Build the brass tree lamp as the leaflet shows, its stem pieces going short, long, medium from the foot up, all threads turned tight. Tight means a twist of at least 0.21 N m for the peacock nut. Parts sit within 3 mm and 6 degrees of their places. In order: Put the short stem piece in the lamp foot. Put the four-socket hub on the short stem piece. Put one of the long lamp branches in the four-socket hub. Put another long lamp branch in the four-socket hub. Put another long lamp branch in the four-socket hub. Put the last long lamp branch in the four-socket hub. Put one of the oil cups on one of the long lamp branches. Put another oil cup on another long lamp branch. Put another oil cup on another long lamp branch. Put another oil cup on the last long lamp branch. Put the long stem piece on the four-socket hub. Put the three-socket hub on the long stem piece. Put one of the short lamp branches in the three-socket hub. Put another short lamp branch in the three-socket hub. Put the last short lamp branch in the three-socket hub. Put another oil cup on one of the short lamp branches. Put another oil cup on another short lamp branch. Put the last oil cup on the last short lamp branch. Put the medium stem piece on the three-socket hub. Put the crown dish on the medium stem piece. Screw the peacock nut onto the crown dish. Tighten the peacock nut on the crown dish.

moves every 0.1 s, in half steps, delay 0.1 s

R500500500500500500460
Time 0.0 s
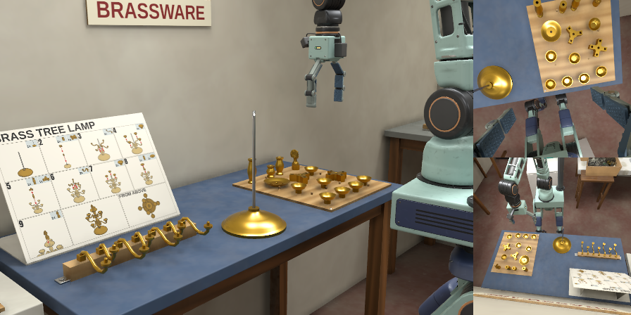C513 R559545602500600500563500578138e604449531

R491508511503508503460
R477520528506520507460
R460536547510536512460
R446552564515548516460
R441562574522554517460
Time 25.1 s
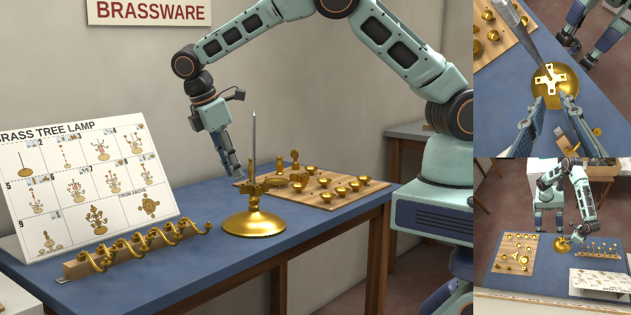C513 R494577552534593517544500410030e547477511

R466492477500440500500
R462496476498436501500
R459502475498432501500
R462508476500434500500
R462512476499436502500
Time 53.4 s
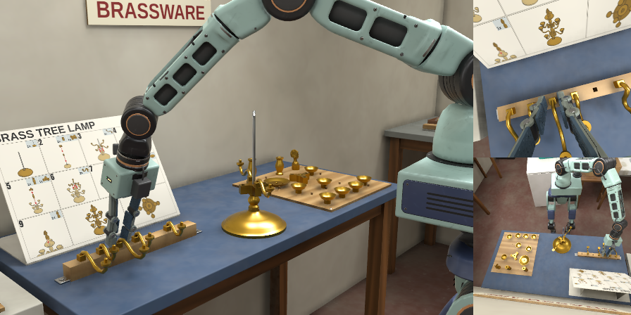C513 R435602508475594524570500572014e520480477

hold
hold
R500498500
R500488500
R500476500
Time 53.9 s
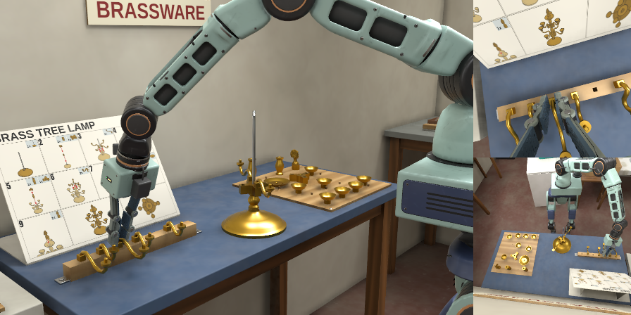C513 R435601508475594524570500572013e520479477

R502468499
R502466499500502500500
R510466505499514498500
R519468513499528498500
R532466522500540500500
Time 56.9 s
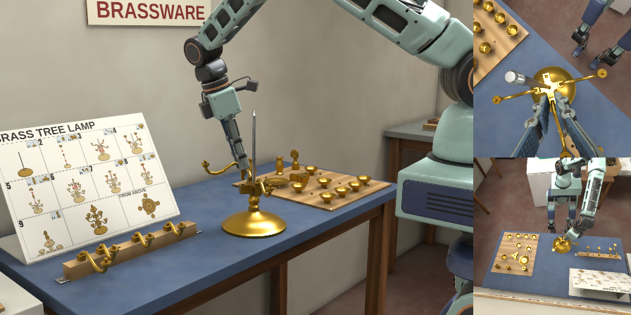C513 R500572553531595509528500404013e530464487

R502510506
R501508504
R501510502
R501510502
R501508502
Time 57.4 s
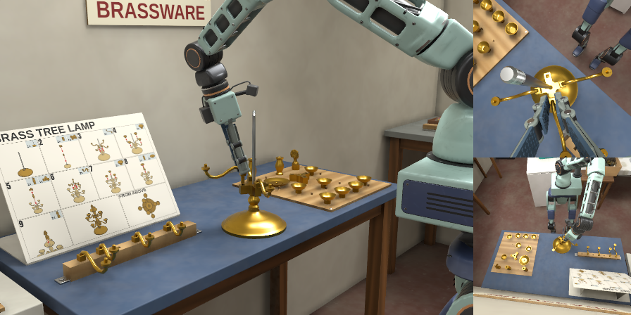C513 R501575554531595509527500404013e529466488

R500506500
R498506501
R500508500
R500510500
R500510500
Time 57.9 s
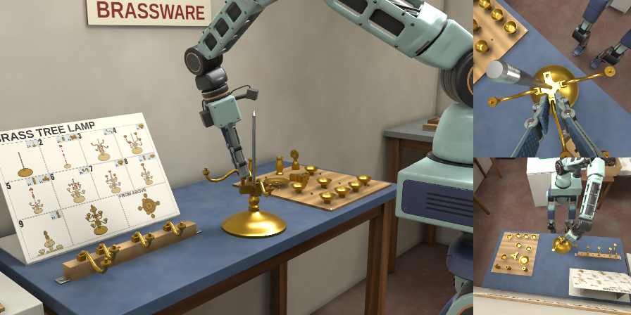C513 R501578555531595509527500404013e528467489

R500510500
R500510500
R500512500
R500510500
R500506500
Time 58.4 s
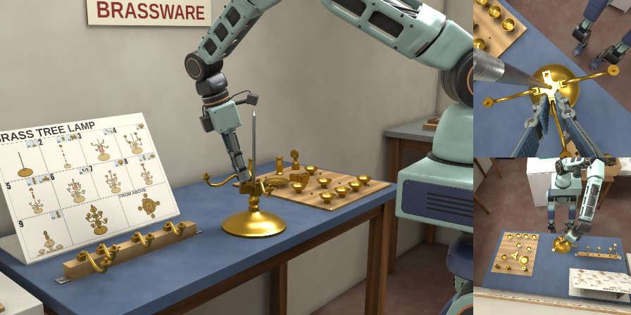C513 R501581555531595509527500404013e527469489

hold
hold
R500502500501500502514
hold
R500500500
hold
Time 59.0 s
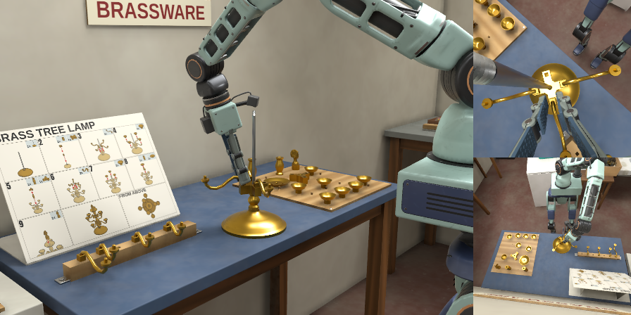C513 R501581555530595509527501404027e528468489

R498486499
R489464497
R480456489500494500500
R477466478499484498500
R468478464499472498500
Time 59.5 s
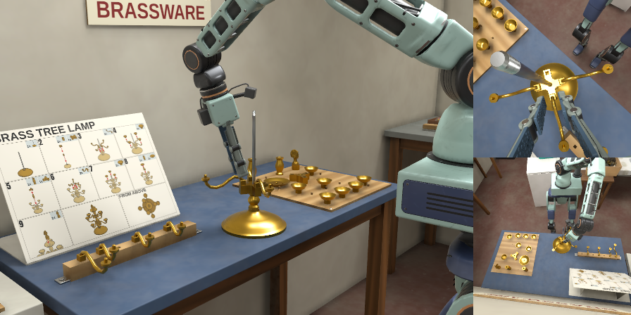C513 R498575554530595509528501404028e529466488

R455484449502460499500
R443486434502450499500
R430490425502440499500
R422498421499436498500
R417506416499432498500
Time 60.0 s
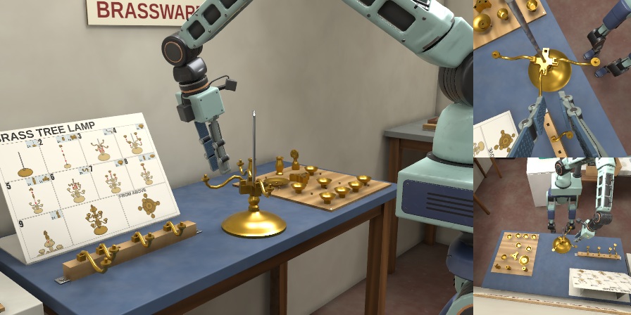C513 R485571539525595521564501423028e530462477

R416516421502434499500
R415522423502434501500
R416528429500434500500
R413534432500434500500
R415540438501436502500
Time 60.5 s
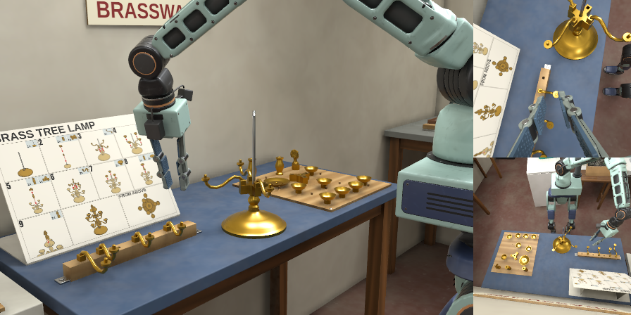C513 R462575518508594532597500476028e528466467

R414544436501434502500
R413544438501434502500
R413544440501434502500
R414542442501434502500
R416536442501436502500
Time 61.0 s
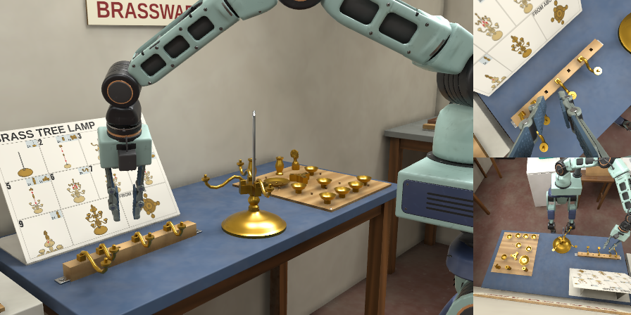C513 R438587501488594532593499536028e522476465

R429528450501448502500
R449518461501462502500
R470508478499476502500
R487502491
hold
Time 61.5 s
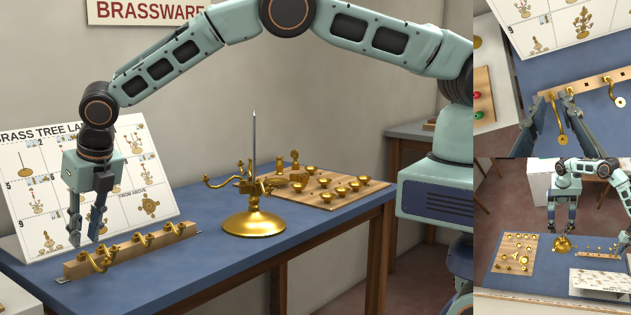C513 R422593490476594525570499571028e518487467

R500502500500500500500
R501500502
hold
hold
R495518506
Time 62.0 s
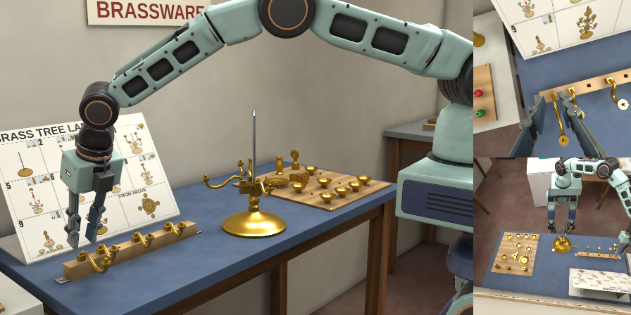C513 R422593490475594524569500572027e518487468

R493536511
R491544511
R492534509
R495518506
hold
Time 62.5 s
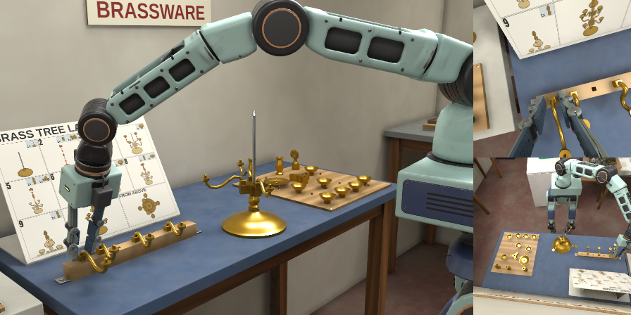C513 R420602492476594524570500572027e515494469

hold
R500500500
R498500501500500500473
hold
R500500500
hold
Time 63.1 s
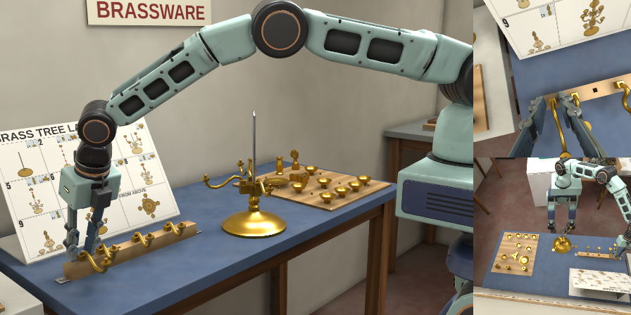C513 R420602492475594524570500572028e515495469

hold
hold
hold
hold
hold
hold
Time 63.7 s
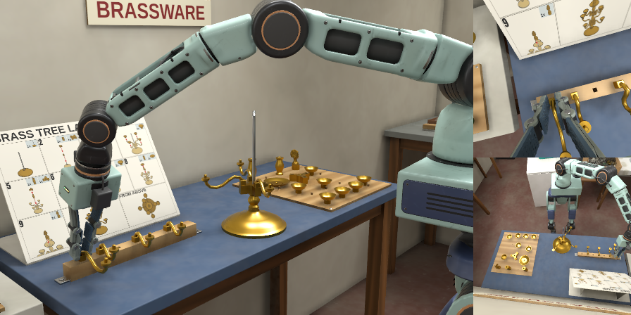C513 R420602492475594524570500572013e515495469

R500498500
R500488500
R502474499
R502466499
R504466501
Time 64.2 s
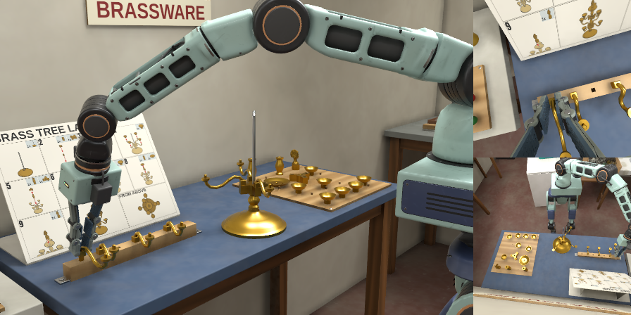C513 R420598492475594524569500572013e516493469

R517464509499494498500
R535454519499488498500
R558446533499482498500
R577442540499478498500
R586444545498476499500
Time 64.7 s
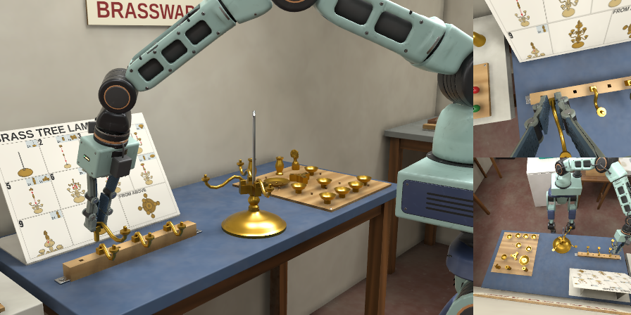C513 R429587497473594522561500579013e521477472

R591446548499474498500
R596450551499474496500
R600454548499476496500
R600460548499476496500
R600462549499474496500
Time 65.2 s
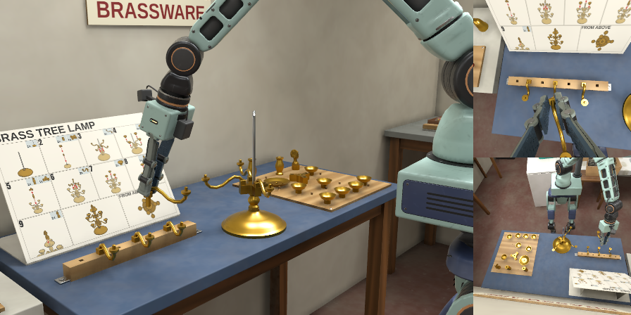C513 R455573509469594514542500591013e541451485

R603466551499474496500
R605470550499474498500
R602476549499476498500
R603480551499476496500
R604486555499474496500
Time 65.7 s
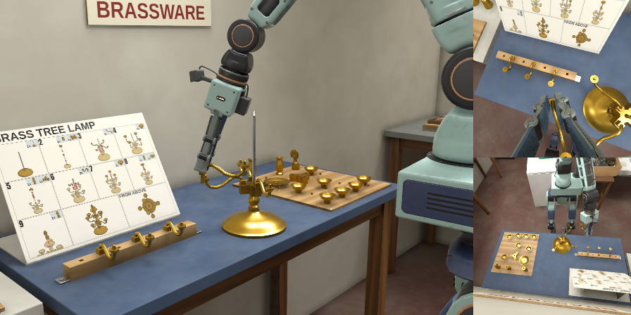C513 R485564524467594505516500599013e569436500

R604492557499474498500
R603498559499476498500
R598506563499476496500
R591516575499474496500
R577524584499474498500
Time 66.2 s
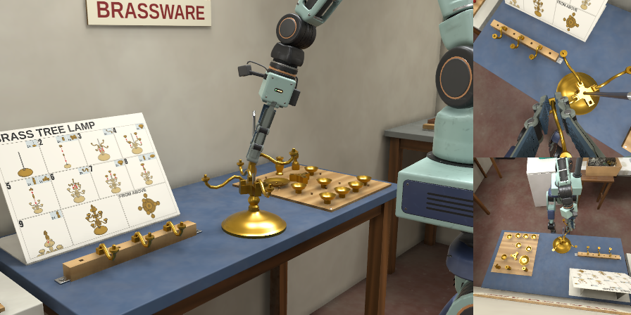C513 R510563538468595498495501600013e585434508

R546530591500476500500
R514532590502478499500
R493528573501482498500
R483518549501488498500
R487506525
